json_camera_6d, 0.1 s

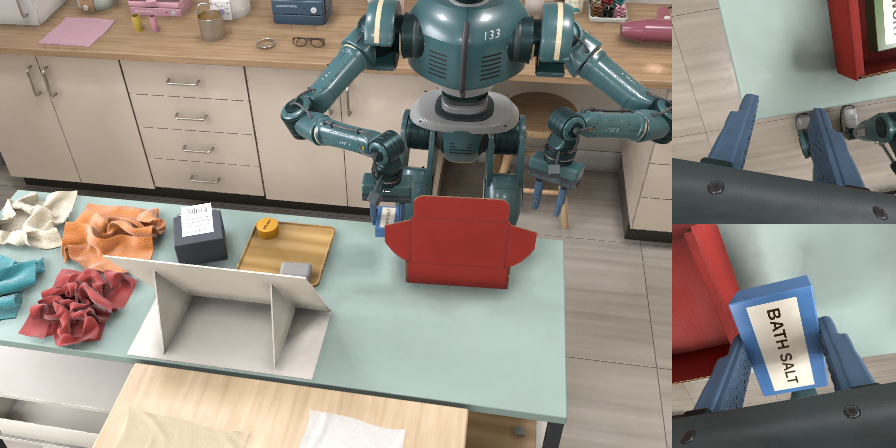R 121 -10 1748, 6 74 67, -99 -6 15, 51. L 486 -39 1719, -5 85 53, -82 -33 46, 41. Base. Camera 1273, -6 -75 -66
{"right": {"position": [0.121, -0.010, 1.748], "rotation": [-0.150, 0.668, -0.728, -0.987, -0.059, 0.149], "gripper": 0.051}, "left": {"position": [0.486, -0.039, 1.719], "rotation": [-0.563, 0.413, -0.716, -0.825, -0.333, 0.456], "gripper": 0.041}, "base": [0.000, 0.000, 0.000]}

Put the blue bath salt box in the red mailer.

{"right": {"position": [0.181, -0.002, 1.734], "rotation": [-0.150, 0.667, -0.730, -0.987, -0.056, 0.151], "gripper": 0.041}, "left": {"position": [0.486, -0.039, 1.719], "rotation": [-0.563, 0.413, -0.716, -0.825, -0.334, 0.456], "gripper": 0.041}, "base": [0.000, 0.000, 0.000]}
